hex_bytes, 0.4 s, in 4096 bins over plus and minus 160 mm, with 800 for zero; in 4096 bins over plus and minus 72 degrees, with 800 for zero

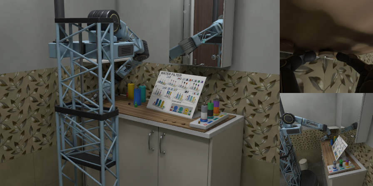R -344 614 2635, -65 76 2, -9 -5 -99, 48, tips 0 -37 158, 30 130 152, 0 34 160, -30 124 157. Base. Camera 1493, 0 20 98, 100 0 0

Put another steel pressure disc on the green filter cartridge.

80080E80A7F5811802D0C80086A7FE8008207ED8007A2800800800800800800800
